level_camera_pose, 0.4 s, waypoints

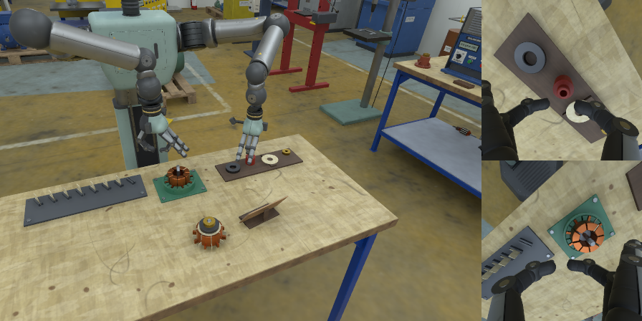R -259 625 923, 2 100 -4, 99 -3 -11, 15, tips 0 -18 129, 23 98 134, 0 15 130, -23 101 130. L 78 695 1067, 0 100 -1, 34 1 94, 34, tips 0 27 129, 23 -103 129, 0 -25 131, -23 -103 129. Base. Camera 771, 3 57 82, 100 -5 0
R435656481502600496599497489015t500500500i500500500m500500500r500500500 L520674517500600499534501594034t500500500i500500500m500500500r500500500 B500500500

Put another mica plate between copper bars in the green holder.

R407668476500600498578501563015t500499501i500502498m500501500 Lt500500499
